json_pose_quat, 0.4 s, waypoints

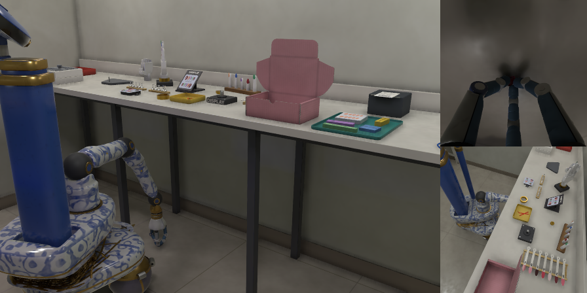R 491 -134 17, -1 -3 -100, -30 -95 3, 6, tips 0 -15 148, 7 4 147, -7 4 147. Base. Camera -1297 -922 1153, 92 24 -30, 24 -97 -1
{"arm": {"position": [0.491, -0.134, 0.017], "rotation": [0.014, 0.988, -0.151, -0.003], "gripper": 0.006, "thumb": [0.000, -0.015, 0.148], "index": [0.007, 0.004, 0.147], "middle": [-0.007, 0.004, 0.147]}, "base": [0.000, 0.000, 0.000]}

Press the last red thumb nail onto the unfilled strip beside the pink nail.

{"arm": {"position": [0.491, -0.134, 0.015], "rotation": [0.015, 0.988, -0.152, -0.003], "gripper": 0.004, "thumb": [0.000, -0.014, 0.148], "middle": [-0.007, 0.004, 0.146]}}
